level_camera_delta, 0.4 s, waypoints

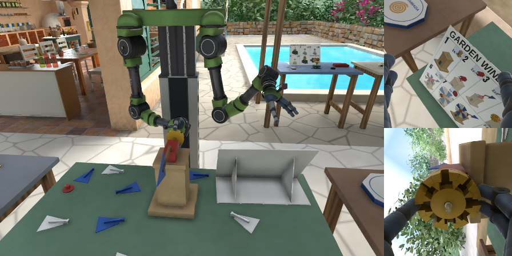R -84 513 957, -11 1 -99, 0 100 1, 71, tips 0 -44 145, 12 44 146, -12 44 146. L 414 437 998, 44 68 -59, -76 -6 -64, 126, tips 0 75 145, 12 -74 147, -12 -74 147. Base. Camera 797, -1 44 90, 100 2 0

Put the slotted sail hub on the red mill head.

R500500508500500500523t500485500i500513500m500513500 L500500499499500501500 B500500500
